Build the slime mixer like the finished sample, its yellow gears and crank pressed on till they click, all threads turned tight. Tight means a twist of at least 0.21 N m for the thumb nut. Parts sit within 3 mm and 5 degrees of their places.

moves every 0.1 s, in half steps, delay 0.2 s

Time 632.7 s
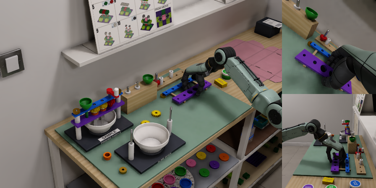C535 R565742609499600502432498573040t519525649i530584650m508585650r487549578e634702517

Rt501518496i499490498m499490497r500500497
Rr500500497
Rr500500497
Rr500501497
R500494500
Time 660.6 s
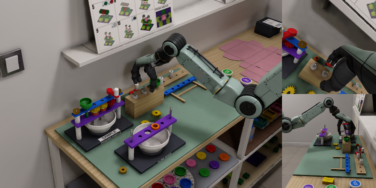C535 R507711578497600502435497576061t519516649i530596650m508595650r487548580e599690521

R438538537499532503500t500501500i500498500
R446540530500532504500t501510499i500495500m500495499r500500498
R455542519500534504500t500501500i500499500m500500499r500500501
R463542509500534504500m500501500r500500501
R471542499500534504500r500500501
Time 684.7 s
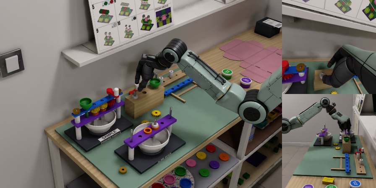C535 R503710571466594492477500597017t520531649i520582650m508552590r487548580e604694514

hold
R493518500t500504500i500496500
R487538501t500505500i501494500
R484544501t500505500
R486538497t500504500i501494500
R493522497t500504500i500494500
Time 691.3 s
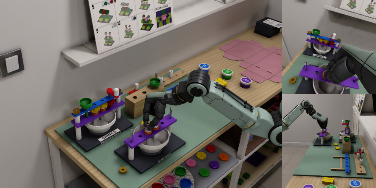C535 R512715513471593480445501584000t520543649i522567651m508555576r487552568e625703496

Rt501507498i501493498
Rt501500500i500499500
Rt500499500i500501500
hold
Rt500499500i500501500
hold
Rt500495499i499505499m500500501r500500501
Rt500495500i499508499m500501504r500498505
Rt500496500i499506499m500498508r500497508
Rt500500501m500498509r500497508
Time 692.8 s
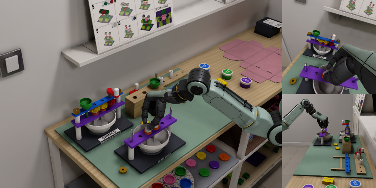C535 R512712513471593480445501584007t519538649i521575650m508553587r487549579e623703496

R500488500
Rm500500501
Rr500499501
hold
Rt500498500i500502501m500500501
Rt500488502i500514503m499501514
Rt500470503i504532503m498513537
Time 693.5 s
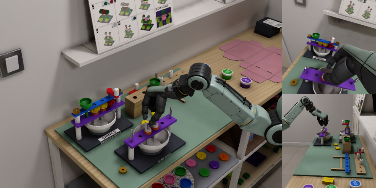C535 R512709513471593480445501584007t519538649i521576650m508552590r487548580e621702496

Rt500458500i508542499m498546554
Rt500462496i507534496m501571543
Ri506519496m502556522
Rm502531503
Rm501510499
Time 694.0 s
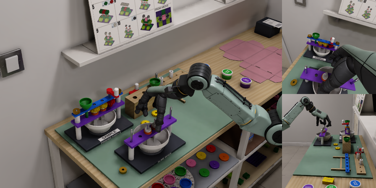C535 R512709513471593480445501584110t519491648i529623650m507616650r487548580e621702496

hold
hold
hold
hold
R500496512501506497500t500504502i501497501m500498501
R499492524503512493500t500509502i501493501m500495501
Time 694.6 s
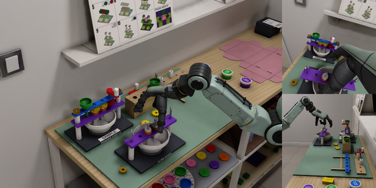C535 R512709513471593480445501584115t519487647i530625649m508626649r487548580e621702496

R497490533504518491500t500512501i500490500m500491500
R497490535504520491500t500513500i500490500m500490500
R498494537505520490500t500510500i500491500m500489500
R499498539504522488500t500509500i500490500m500489500
R497502540504522488500t500510500i500489500m500489500
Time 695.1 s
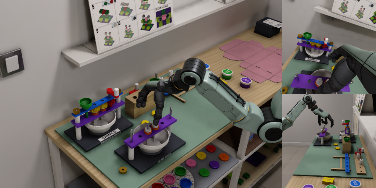C535 R512707522476596487460502591091t519503649i531612650m508614650r487548580e613700497

R496508538505520490500t500511500i500489500m500489500
R498514537505520490500t500504500i500495500m500489500
R499518539504522488500t500502500i500495500m500495500
R497522540505522490500t500502500i500496500m500495500
R496526538504520491500t500503500
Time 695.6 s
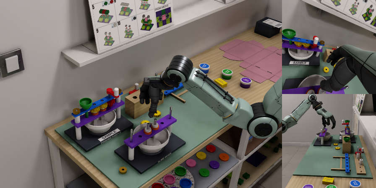C535 R512710533484599494479502598065t519514649i531599650m508598650r487548580e605697499

R498532537504520491500t500502500i500499500r500500499
R498538537505520490500t500506499i500497499m500496499r500501497
R499544539504522488500t500499500i500499500m501500500r500501500
R499548539504522488500t500499500m500501500r500500501
R497550535504518491500t500498500i500501500
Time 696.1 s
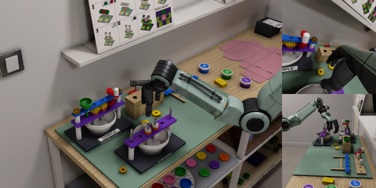C535 R511719544494600500500500600056t519519648i531594650m508593649r487549578e599693502

R496554531503516493500i500501500
R499548520502510496500
R500538507502504499500
R502522499
hold
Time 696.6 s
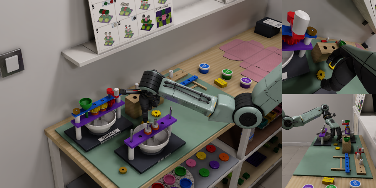C535 R511733551500600502512498599059t519517648i531595650m508595650r487548580e595691504

hold
hold
R499512503t500502500i500498500m500498500
R498526504t500505500i500495500m500495500
R498534504
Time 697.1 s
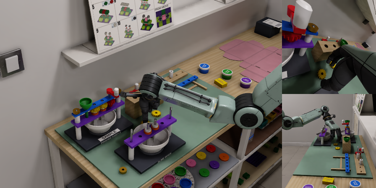C535 R511734551500600503512497599059t519517648i531595650m508595650r487548580e595691504

R499534503500500500500t500505500i500495500m500495500
R501532502t500504500i500495500m500495500
R500524500i500495500m500495500
R500512500t500503500i500495500m500495500
Rt500504500i500495500m500495500
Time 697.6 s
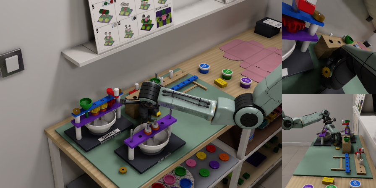C535 R511743551500600502512498599044t520524648i531587650m508587650r487548580e596691504

Ri500495500m500495500
R500502500t500504500i500495500m500495500
Rt500505500i500495500m500495500
Rt500505500i500495500m500495500
Rt500506500i500495500m500495500
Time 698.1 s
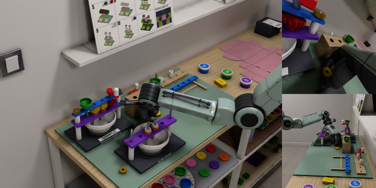C535 R510743551500600502512498599034t519526649i531579650m508579650r487548580e596692504

Rt500502500i500495500m500498500
Rt500506499i500499499m500499499
Rt501510498i499498499m500498499r500500497
Rt501511498r500500496
Rt501511498i499496499m500496499
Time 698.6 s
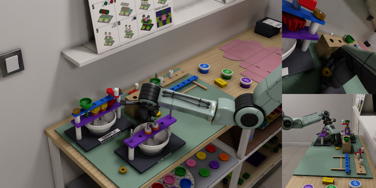C535 R510743551500600502512498599030t519527649i531576650m508576650r487548579e596692504

Rr500500496
R501496502i500495499
R502488499r500500497
R500466493502494499500r500501497
R502444485502488499500
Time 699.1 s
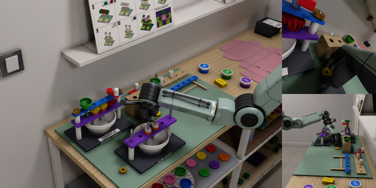C535 R511742551500600502512498599029t520528649i531577650m508577650r487548573e596692504

R508424471500478500500r500501497
R510412460500470500500
R510412456499466498500r500501497
R509418454499464498500
R510428456499464498500
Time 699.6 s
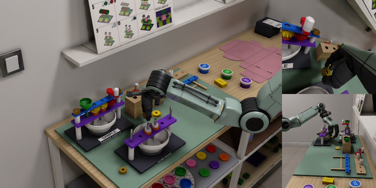C535 R512722543499600503489497599029t520528649i531576650m508577650r487550569e601694501

R511438455500464500500m500495498r500502499
R510448453500464500500
R510458453499464498500
R509468454499464498500
R510478456500464500500
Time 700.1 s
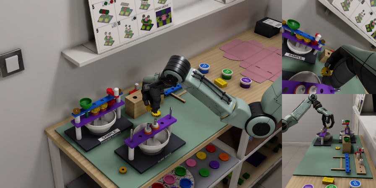C535 R515706530499600503456497590029t520528649i531576650m508576650r487552567e605697498

R509486459498466501500
R509496461497470499500
R507514474499480498500
R504532488500490500500
R501524497
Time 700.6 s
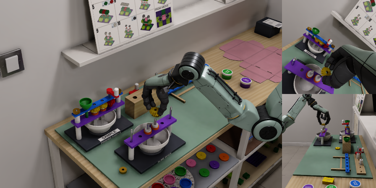C535 R518703520499600502432497574029t520528649i531576650m508576650r487552567e611699496

R500508500
hold
hold
R498506501496500498500
R498512504492500495500
R499516503493500497500
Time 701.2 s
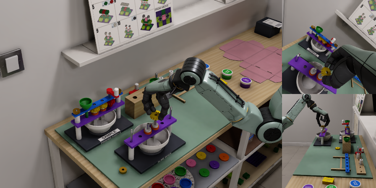C535 R518707519498600502431497573029t520528649i531576650m508576650r487552567e613700496

R501516502496500498500
R501514502
R500512500
hold
R500502500
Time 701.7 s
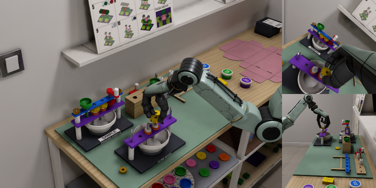C535 R518711519501600498431502573029t520528649i531576650m508576650r487552567e613700497

hold
hold
R500506500
R500514500
R500518500
R500516500
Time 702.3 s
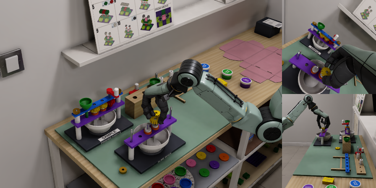C535 R518712519501600498431502573029t520528649i531576650m508576650r487552567e614700497

hold
hold
hold
hold
Rt501505499i499497499m500498499
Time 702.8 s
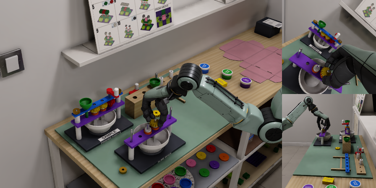C535 R518715519501600498431502573029t520528649i531576650m508576650r487552567e615701497

Rt500501500i500499500m500499500
Rt500499500i500501500m500501500
hold
Rt500499500i500502500m500502500
hold
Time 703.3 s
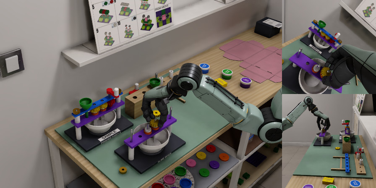C535 R518715519501600498431502573032t520527649i531577650m508577650r487552567e615701497

Rt500497500i500503500m500503500
hold
Rt500499500i500504500m500504500r500498504
R500500500t500502500r500498506
R502496499501500502500t500504500r500499506
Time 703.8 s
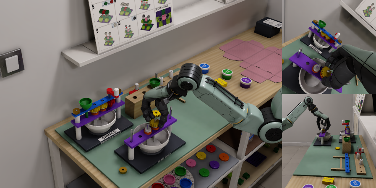C535 R518715519501600498431502573038t519524649i531581650m508581650r487552567e615701497

R502490496504500502500t500504500m500501500r500499507
R504484495505500504500i499500500r500499506
R506482494505500504500r500498505
R504488495505500504500
R501494497
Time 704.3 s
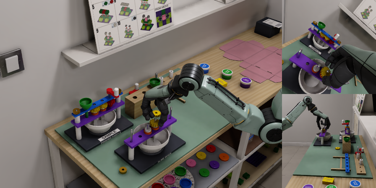C535 R518713519499600501431499573036t520528649i531583650m508583650r487549578e616701496

R500498500
hold
hold
Rt500505500i500495500m500496500
Rt500508500i500492500m500493500
Rt500511500i500489500m500490500
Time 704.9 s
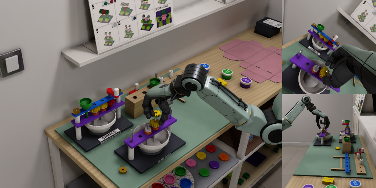C535 R519711518497600502431497573036t520529649i530583650m508583650r487548579e617701496

Rt500511500i500493500m500489500
Rt500505500i500494500m500494500
Rt500501499i500498499m500499499
Rt500504499i500495499m500498499r500500499
Rt500501500i500499500m500499500r500500501
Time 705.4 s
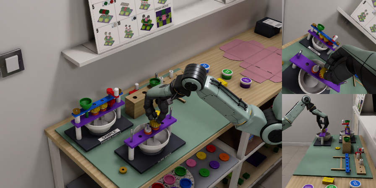C535 R519711518497600502431497573010t520541649i530571651m508570650r487548579e617701496

R500506500t500502500i500499500m500499500r500501500
R500512500t500505498i500498499m500497499r500501498
R500518500t499500500i500501500m500499500r500500501
R500522500i500501500r500499501
R502528499t500498501m500501501
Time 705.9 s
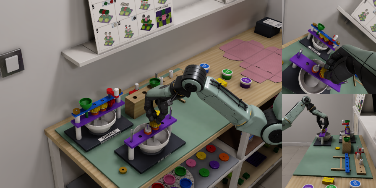C535 R518713518497600502431496573004t520545648i530567649m508568649r487549578e618701496

R502536499i501503501
R502546499m500502502
R502550499i501504502m500503502
R502552499t501499501i501505502
R502550499m500504502
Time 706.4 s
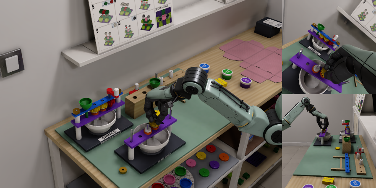C535 R518714518495600503432494573005t519543648i530567649m508567649r487548580e619701496

R500540500m500504503
R501524502i502506503
R501508502m500504503
R500494500i502506503
R502492499t501498501i501506502
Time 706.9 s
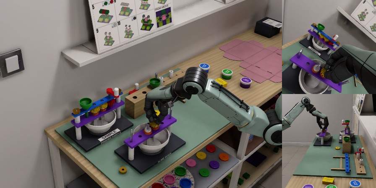C535 R518713518496600503432495573005t519544649i530567650m508568649r487548580e618702496

Rt500499500i500502500m500501500
Rt500500499i499498499m500498499
Rt499501499i499496498
R498498501i499497499m500499499
R498486501t500496500i500502499m500503499
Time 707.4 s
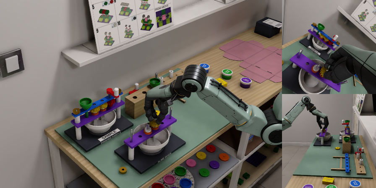C535 R519712518497600502431496573010t520542649i531572651m508571651r487548580e617701496

R499474503t500493500i500507499m500507499
R501472509500508500500t500490500i500510500m500510500
R503478519499514498500t500489500i500511500m500511500
R503490534499522498500t500489500i500511500m500511500
R502502544500530500500t500490500i500510500m500509500
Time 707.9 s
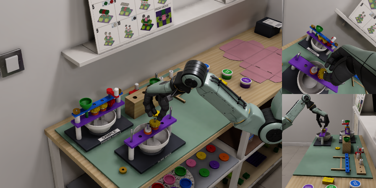C535 R519707520497600502434497575024t519535649i531578650m508578650r487548580e613700496

R504508547500534500500
R505506549502536499500
R505508549502534499500m500501500
R502510548500534500500
R502514548500534500500
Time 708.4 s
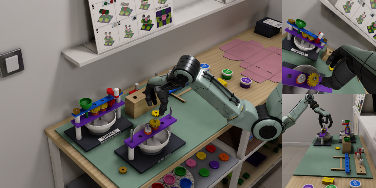C535 R520707532498600502459497591047t519523649i531589650m508589650r487548580e608698498

R502516548500534500500
R505520549502534499500
R504522547502534499500
R504526547500534500500
R502528548500534500500
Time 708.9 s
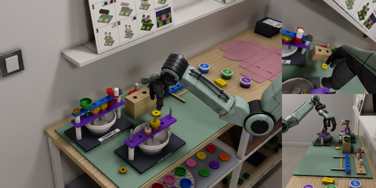C535 R521712545500600503490497600047t519523649i531589650m508589650r487548580e603695502

R503530550500534500500
R505534549500534500500
R504536547500534500500
R504536547502532499500
R503538546502530499500
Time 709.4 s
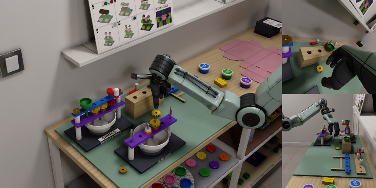C535 R522721559500600502523498597047t519523649i531589650m508589650r487548580e597692508

R503542538500528500500
R502542525501518502500
R501536509501506502500
R500522500
hold
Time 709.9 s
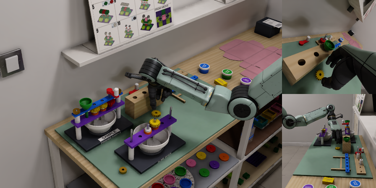C535 R522732569501600502545498589047t519523649i531589650m508589650r487548580e593689512

hold
hold
R498520501
R498540501
R499546503
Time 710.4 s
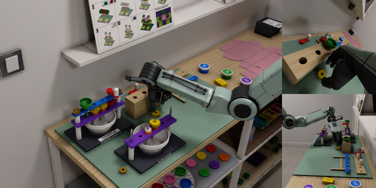C535 R522735568501600502545498589047t519523649i531589650m508589650r487548580e593689512

R499540503
R500524500500500500500
R500508500
hold
hold
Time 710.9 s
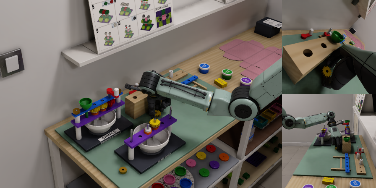C535 R522743569501600502545498589047t519523649i531589650m508589650r487548580e594689512

Rt500503500i500497500m500497500
Rt500505500i500495500m500495500
Ri500495500m500495500
Rt500505500i500495500m500495500
Rt500505500i500495500m500495500
Ri500495500m500495500
Rt500505500i500495500m500495500
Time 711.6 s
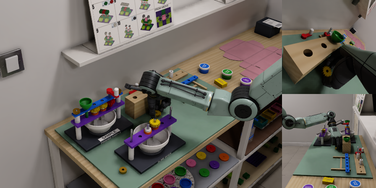C535 R522743569501600502545498589038t519526649i531583650m508583650r487548580e594689512

Rt500506500i500495500m500495500
Rt500502500i500499500m500499500
Rt501506498i500499499m500499499r500500499
Rt501510498i499497499m500497499r500500496
Rm500497499
Rr500500496
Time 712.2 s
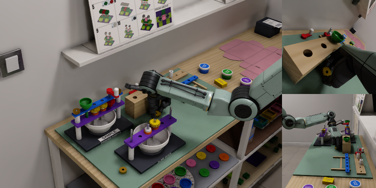C535 R522743569501600502545498589031t519529649i531579650m508578650r487548579e594689512

Ri500496499m500496498r500500497
Ri500495499r500500497
Rr500500497
Rr500501497
R500498500
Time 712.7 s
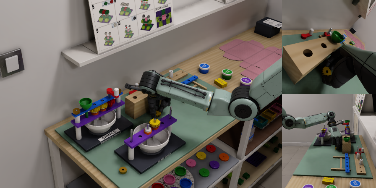C535 R522743569501600502545498589030t519530649i531578650m508578650r487548573e594689512

R500492500i499496499r500501497
R498478494500496500500
R495462482500490500500
R493450464500482500500m500497499r500502498
R491444444502472499500
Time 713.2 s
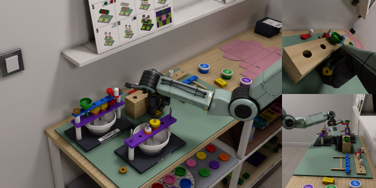C535 R522740568501600502543498590029t519530649i531578650m508578649r487549569e594690511

R487442435502464499500
R486442430500462500500
R486442430497464499500
R487444432499464498500
R486444433500464500500
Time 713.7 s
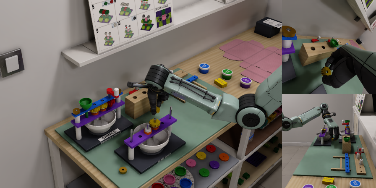C535 R519724552500600503515497599030t519530649i531578650m508578649r487551567e600694503

R485446431500464500500
R486448430499464498500
R487454432499462498500
R486460433498462501500
R486466433498464501500
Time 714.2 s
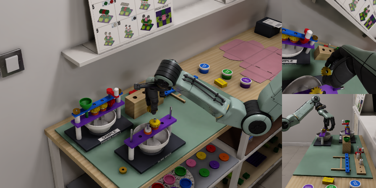C535 R515709533500600503480497598030t519530649i531578650m508578649r487551567e601695497

R486472433498466501500
R487482435499466498500
R491502449499472498500
R494524473498484501500
R499530491
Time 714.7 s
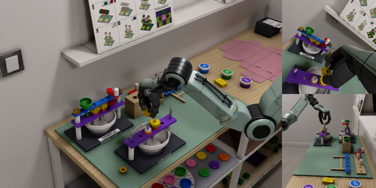C535 R511702515499600503449497586030t519530649i531578650m508578649r487551567e602695492

R500516500
hold
hold
R500500500
R501502502498502501500
